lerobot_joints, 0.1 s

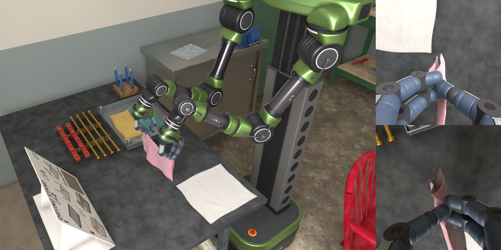R joints -4 18 107 -11 -86 -166, 603 -201 990, 0 0 -100, -98 22 0, 0, tips 0 6 141, 12 17 145, -12 16 145. L joints -27 24 98 -16 -85 -159, 597 -2 990, 0 0 -100, 100 -3 0, 0, tips 0 3 141, 12 -4 142, -12 1 146. Torso joints 654. Base. Camera 1122 861 1918, -46 -65 -61, -81 58 0
{"right_j1.pos": -4.5, "right_j2.pos": 17.6, "right_j3.pos": 107.4, "right_j4.pos": -10.9, "right_j5.pos": -86.0, "right_j6.pos": -166.1, "right_grip.pos": 0, "right_thumb_x.pos": 0.0, "right_thumb_y.pos": 5.5, "right_thumb_z.pos": 140.7, "right_index_x.pos": 11.5, "right_index_y.pos": 16.6, "right_index_z.pos": 145.2, "right_middle_x.pos": -11.5, "right_middle_y.pos": 16.4, "right_middle_z.pos": 145.0, "left_j1.pos": -26.5, "left_j2.pos": 23.6, "left_j3.pos": 98.1, "left_j4.pos": -15.8, "left_j5.pos": -84.6, "left_j6.pos": -158.9, "left_grip.pos": 0, "left_thumb_x.pos": 0.0, "left_thumb_y.pos": 3.0, "left_thumb_z.pos": 140.8, "left_index_x.pos": 11.5, "left_index_y.pos": -3.8, "left_index_z.pos": 141.8, "left_middle_x.pos": -11.5, "left_middle_y.pos": 0.9, "left_middle_z.pos": 145.6, "t1.pos": 653.8, "forward.pos": 0.0, "left.pos": 0.0, "turn_left.pos": 0.0}

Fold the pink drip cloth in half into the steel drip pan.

{"right_j1.pos": -4.3, "right_j2.pos": 17.6, "right_j3.pos": 107.3, "right_j4.pos": -10.8, "right_j5.pos": -86.0, "right_j6.pos": -166.2, "right_grip.pos": 0, "right_thumb_x.pos": 0.0, "right_thumb_y.pos": 19.2, "right_thumb_z.pos": 131.0, "right_index_x.pos": 11.5, "right_index_y.pos": 0.8, "right_index_z.pos": 139.0, "right_middle_x.pos": -11.5, "right_middle_y.pos": 1.4, "right_middle_z.pos": 139.0, "left_j1.pos": -26.6, "left_j2.pos": 23.6, "left_j3.pos": 98.0, "left_j4.pos": -15.9, "left_j5.pos": -84.6, "left_j6.pos": -158.9, "left_grip.pos": 0, "left_thumb_x.pos": 0.0, "left_thumb_y.pos": -10.8, "left_thumb_z.pos": 133.0, "left_index_x.pos": 11.5, "left_index_y.pos": 1.3, "left_index_z.pos": 139.8, "left_middle_x.pos": -11.5, "left_middle_y.pos": 18.9, "left_middle_z.pos": 135.4, "t1.pos": 653.8, "forward.pos": -0.3, "left.pos": -49.4, "turn_left.pos": 0.0}
